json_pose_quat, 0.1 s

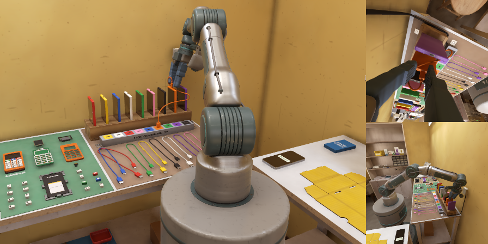R 703 65 175, -20 29 -94, -88 -47 4, 24. Base. Camera -764 212 622, 91 -11 -39, -11 -99 3
{"arm": {"position": [0.703, 0.065, 0.175], "rotation": [0.076, -0.842, 0.509, 0.163], "gripper": 0.024}, "base": [0.000, 0.000, 0.000]}

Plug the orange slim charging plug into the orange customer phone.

{"arm": {"position": [0.706, 0.058, 0.193]}}
